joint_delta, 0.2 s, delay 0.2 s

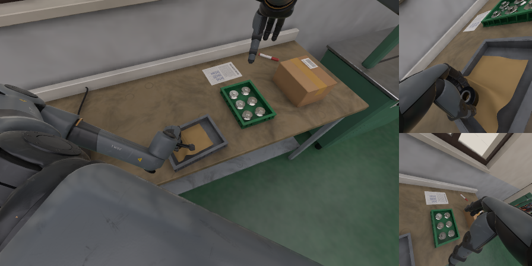R joints 93 36 -63 84 -117 87 -115, 584 65 1265, 0 0 -100, 100 0 0, 96, tips 17 -13 122, 29 106 123, 6 107 125, -18 107 121. L joints 24 74 -87 123 -7 -67 122, 393 263 870, 1 0 -100, -90 -45 0, 41, tips 17 -15 124, 26 -71 125, 6 -72 124, -14 -66 121. Torso joints 805. Camera 112 28 1544, 47 21 -86, 41 -91 0

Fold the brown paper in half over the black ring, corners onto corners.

R498500499502499499501500i500500500m500500500r500500500 L504481490476489502510485t503481497i499514497m500504498r500500500 T502
